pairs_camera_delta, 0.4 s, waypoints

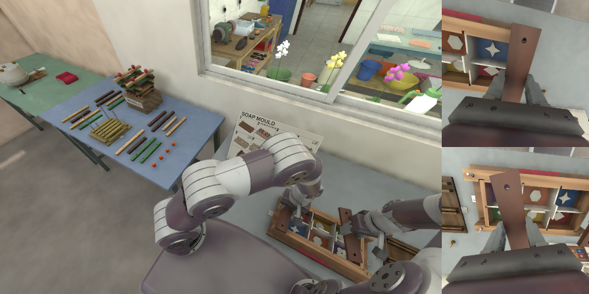R 483 318 629, -1 61 79, -97 -19 14, 43. L 282 264 717, 0 62 79, -88 -38 29, 43. Base. Camera 839, 0 -62 -78

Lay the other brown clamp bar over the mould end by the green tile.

R: position x=+75 y=+49 z=-19 rotation rx=-0.2 ry=+7.8 rz=+9.9 grip=-10 | L: position x=+0 y=+0 z=+0 rotation rx=+0.0 ry=+0.0 rz=-0.1 grip=-10 | base forward=+0 left=+0 turn_left=+0.0
